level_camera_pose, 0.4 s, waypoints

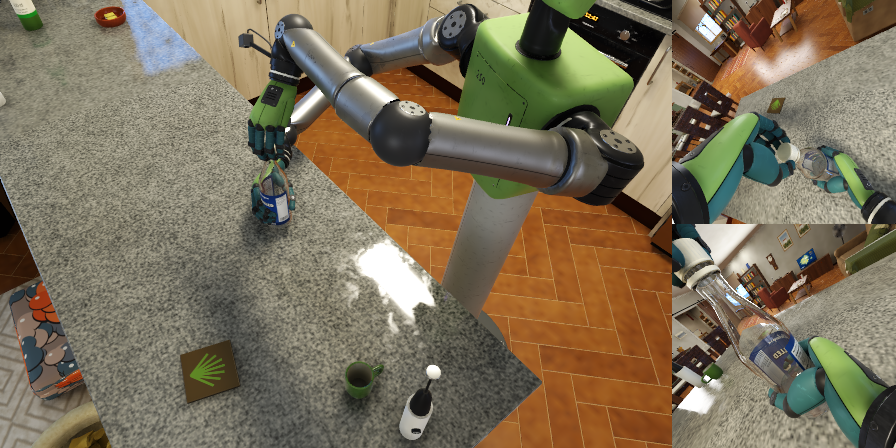R -123 820 725, 49 33 -81, -85 -1 -52, 33, tips 20 23 122, 22 70 123, 4 71 125, -12 78 121, -27 84 109. L -135 641 745, 1 100 1, 45 -1 89, 24, tips 15 -31 124, 21 -71 126, 4 -69 125, -12 -65 122, -28 -67 109. Camera 1778, 0 77 64, 100 0 0
R469705431549533419415499448033t500500500i500500500m500500500r500500500l500500500 L466660436501600501545499589024t500500500i500500500m500500500r500500500l500500500

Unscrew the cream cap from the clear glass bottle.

R469707432549532419415499448018t498541484i498477494m500491497r500492499l501498500 L466660436501600501545499589010t502486495i499508498m500503499
